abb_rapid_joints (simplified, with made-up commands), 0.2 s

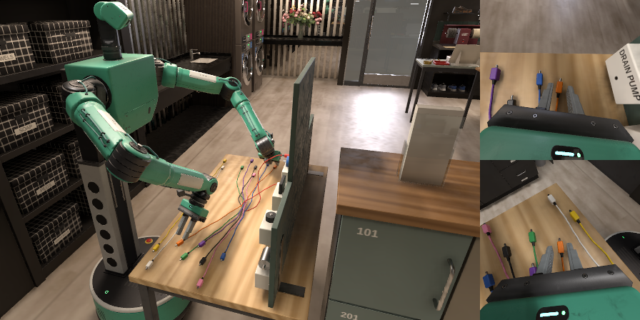R joints 75 34 -119 96 -106 95 5, 459 -298 861, -26 -59 -76, -92 40 1, 28. L joints 74 31 -114 70 52 -81 135, 673 381 860, 13 64 -76, 98 -20 0, 28. Torso joints 778. Base. Camera 955 -1148 1649, -27 85 -45, 96 29 -1
T_ROB_R: MoveAbsJ [74.6,33.5,-118.8,95.9,-106.3,95.4,4.5], v10, fine, tool0;
T_ROB_R: g_MoveTo 27.8;
T_ROB_L: MoveAbsJ [74.0,31.1,-114.1,70.3,52.3,-80.9,135.1], v10, fine, tool0;
T_ROB_L: g_MoveTo 27.8;
Set_torso [778.1];
Set_base [0.0,0.0,0.0];

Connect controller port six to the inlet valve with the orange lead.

T_ROB_R: MoveAbsJ [73.0,33.4,-119.5,94.2,-107.5,93.7,4.1], v100, fine, tool0;
T_ROB_L: MoveAbsJ [72.9,30.1,-115.4,67.4,52.5,-78.5,134.9], v100, fine, tool0;
Set_base [-0.1,0.0,0.0];
